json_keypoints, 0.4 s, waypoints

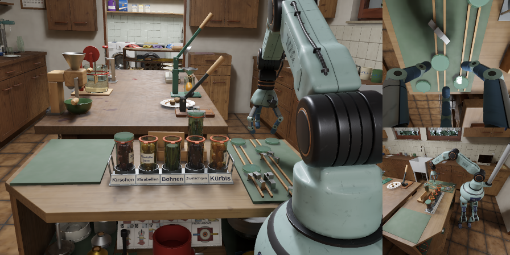R -320 -560 110, 1 0 -100, 64 -77 1, 67, tips 0 -42 146, 36 21 146, -36 21 147. Base. Camera 407 341 465, -42 -86 -30, -90 43 3
{"arm": {"points": [-321.1, -560.0, 229.9, -348.0, -526.6, 109.6, -292.1, -593.8, 110.2], "thumb": [0.0, -42.0, 146.1], "index": [36.0, 21.0, 146.3], "middle": [-36.1, 20.5, 146.5]}, "base": [0.0, 0.0, 0.000]}

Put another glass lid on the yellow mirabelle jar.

{"arm": {"points": [-340.9, -562.7, 199.6, -369.2, -530.1, 79.3, -313.0, -597.6, 79.9], "thumb": [0.0, -42.3, 146.1], "index": [35.5, 20.3, 146.3], "middle": [-35.7, 20.6, 146.6]}, "base": [0.0, -0.1, 0.000]}
